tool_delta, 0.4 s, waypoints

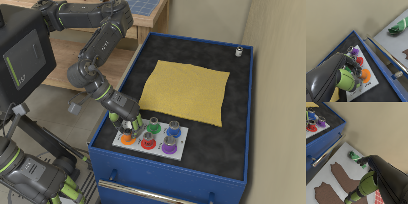R -214 609 326, 0 100 0, 96 0 -27, 96, tips 15 -12 123, 24 105 124, 6 106 125, -10 40 66, -21 39 60. L -74 676 573, 7 100 3, -96 6 28, 16, tips 15 -30 124, 25 -65 127, 6 -57 125, -10 -43 56, -22 -41 51. Base. Camera 1674, 0 70 72, 100 0 0

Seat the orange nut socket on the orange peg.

R500500500t500500500i499500500m500500500r500500500l500500500 L494495471500500499517t500508500i499493499m500487500r500502505l500502505 B500500500
